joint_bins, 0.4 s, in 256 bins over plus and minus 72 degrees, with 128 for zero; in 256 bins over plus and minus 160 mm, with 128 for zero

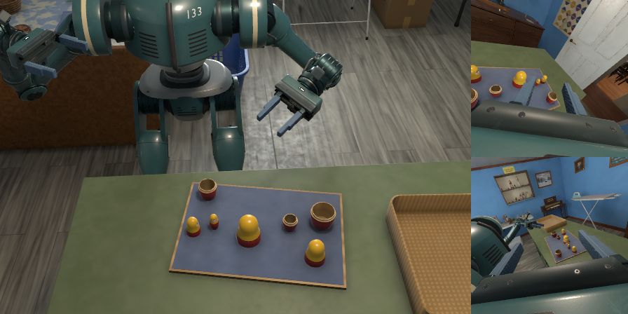R joints -9 46 53 141 -50 70 -24, 281 -230 1141, 41 91 -7, 91 -41 -2, 110. L joints -13 41 29 137 -87 61 -14, 386 235 1005, 64 -72 -27, -68 -69 25, 53. Torso joints 338. Base. Camera 1231 128 1703, -73 2 -69, 5 100 -2

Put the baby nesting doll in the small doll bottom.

128 128 128 128 128 128 128 255 154 133 81 117 97 122 132 88 128 128 128 128
